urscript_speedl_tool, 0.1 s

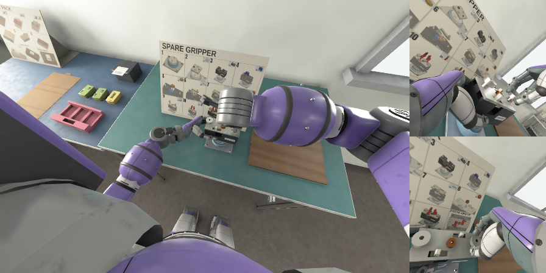R 121 410 269, 0 100 1, 69 0 72, 24, tips 15 28 124, 24 66 125, 6 67 125, -10 43 56. L 48 482 292, 94 19 -28, -29 0 -96, 50, tips 16 -14 124, 22 -79 126, 4 -79 125, -12 -79 121. Base. Head 15 61. Camera 1402, 0 87 48, 100 0 0

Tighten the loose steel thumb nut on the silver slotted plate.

speedl(in_tool([0.000, 0.000, 0.000, 0.00, 0.00, 0.00]), a=5) # right
rq_move(191) # right
set_thumb([0.000, 0.000, 0.000]) # right
set_index([0.000, 0.000, 0.000]) # right
set_middle([0.000, 0.000, 0.000]) # right
set_ring([0.000, 0.000, 0.000]) # right
speedl(in_tool([0.000, 0.000, 0.000, 0.00, 0.00, 0.00]), a=5) # left
rq_move(163) # left
set_thumb([0.000, 0.000, 0.000]) # left
set_index([0.000, 0.000, 0.000]) # left
set_middle([0.000, 0.000, 0.000]) # left
set_ring([0.000, 0.000, 0.000]) # left
set_base([0.000, 0.000, 0.00])
set_head([0.00, 0.00])
